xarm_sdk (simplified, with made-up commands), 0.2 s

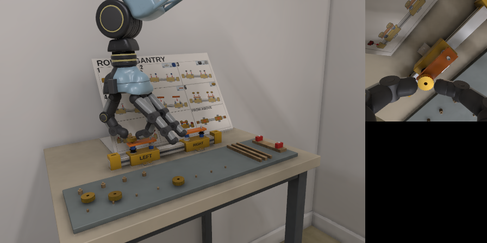R 862 -340 70, 0 0 -100, -98 18 0, 23, tips 0 -24 158, 30 123 158, 0 22 160, -30 124 157. Camera 618 261 272, 18 -95 -26, -98 -17 -5
arm.set_servo_cartesian([862.3, -340.4, 70.4, 179.8, 0.1, -100.5])
arm.set_gripper_position(126)
arm.move_thumb(0.0, -24.4, 158.1)
arm.move_index(30.3, 123.1, 158.5)
arm.move_middle(0.0, 21.5, 160.3)
arm.move_ring(-30.3, 124.3, 156.9)

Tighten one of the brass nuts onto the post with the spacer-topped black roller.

arm.set_servo_cartesian([862.1, -340.9, 70.3, 179.7, 0.1, -101.2])
arm.set_gripper_position(81)
arm.move_thumb(0.0, -19.9, 158.1)
arm.move_index(30.3, 125.8, 155.9)
arm.move_middle(0.0, 17.0, 160.3)
arm.move_ring(-30.3, 124.0, 157.2)
